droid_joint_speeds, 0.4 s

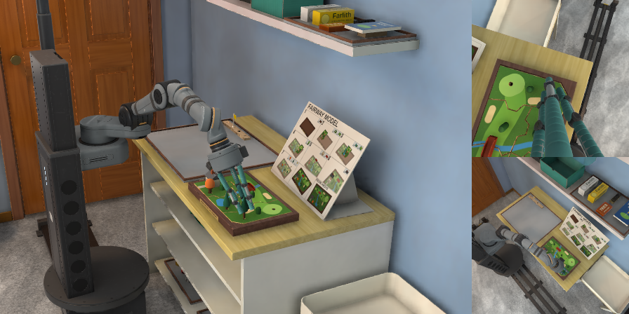R joints 39 41 53 52 -5 57 -69, 323 -704 73, 21 -43 -88, -55 -79 26, 27. Torso joints 572. Base. Camera -504 -2200 975, 43 81 -39, 88 -47 0

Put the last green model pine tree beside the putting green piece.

[-0.03, 0.03, 0.03, 0.03, 0.03, -0.07, 0.00, 0.83, 0.000, 0.000, 0.000, 0.000]
